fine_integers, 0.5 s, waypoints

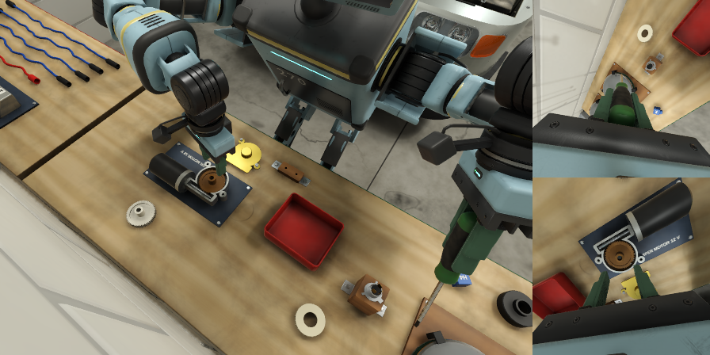R 475 -28 954, 1 -1 -100, -26 -96 1, 44. L 488 407 1142, 43 20 -88, -83 -28 -48, 29. Base. Camera 726 269 1494, -45 -28 -85, -57 82 3
47517,-2796,95373,31065,-4175,172,4376,48837,40659,114192,-21961,15493,-3370,2917,0,0,0

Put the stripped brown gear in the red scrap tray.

48770,-3146,90735,31056,-4184,150,3376,48839,40649,114210,-21955,15488,-3371,37,-11,-1,1
